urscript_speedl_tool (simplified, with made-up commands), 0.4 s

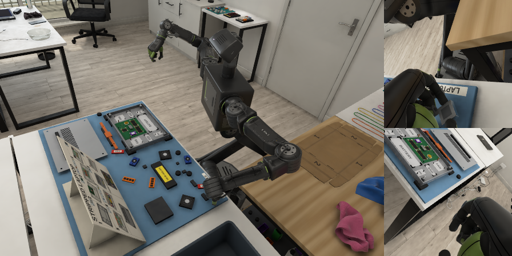R -171 747 1555, 0 100 0, -58 0 -81, 17, tips 17 24 107, 17 70 108, 7 43 74, -10 40 66, -21 39 59. L 168 930 667, -1 100 0, -25 0 -97, 11, tips 18 -28 106, 17 -65 108, 7 -44 70, -10 -40 61, -21 -40 56. Base. Camera 954, 5 64 77, 100 -7 0

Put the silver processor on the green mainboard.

right: speedl(in_tool([0.000, 0.000, 0.000, 0.00, 0.00, 0.00]), a=5)
right: rq_move(208)
right: set_thumb([0.000, 0.000, 0.000])
right: set_index([0.000, 0.000, 0.000])
right: set_middle([0.000, 0.000, 0.000])
right: set_ring([0.000, 0.000, 0.000])
right: set_little([0.000, 0.000, 0.000])
left: speedl(in_tool([-0.030, -0.013, -0.113, -0.01, -0.01, -0.04]), a=5)
left: rq_move(255)
left: set_thumb([0.000, 0.000, 0.000])
left: set_index([0.002, 0.005, -0.003])
left: set_middle([0.000, 0.000, -0.011])
left: set_ring([-0.002, -0.002, -0.008])
left: set_little([-0.002, -0.004, -0.009])
set_base([0.000, 0.000, 0.000])
